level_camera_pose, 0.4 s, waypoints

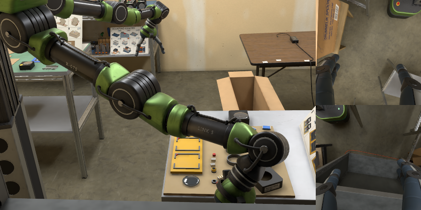R 134 676 655, 0 100 0, 99 0 16, 126, tips 0 -75 146, 12 74 147, -12 74 147. L -87 677 2000, 0 100 0, -99 0 -16, 126, tips 0 75 145, 12 -74 147, -12 -74 147. Base. Camera 1762, -3 45 89, 100 6 0
R533669414500600500599500516126t500500500i500500500m500500500 L478669750500600500401500484126t500500500i500500500m500500500 B500500500

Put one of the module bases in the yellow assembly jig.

R534669413501600499599499517110t500512500i500488500m500488500 L480670751502600502401502485126
